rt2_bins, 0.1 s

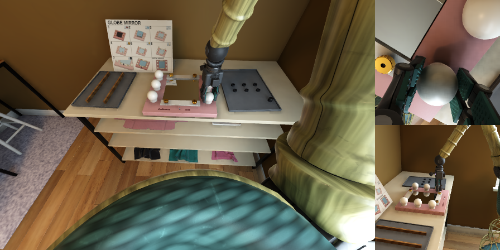R 598 -307 63, 1 0 -100, -8 -100 0, 47. Base. Head -19 52. Camera 121 -25 520, 58 -20 -79, -33 -95 0

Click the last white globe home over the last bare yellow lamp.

0 128 128 128 128 128 128 172 128 128 128 128 128
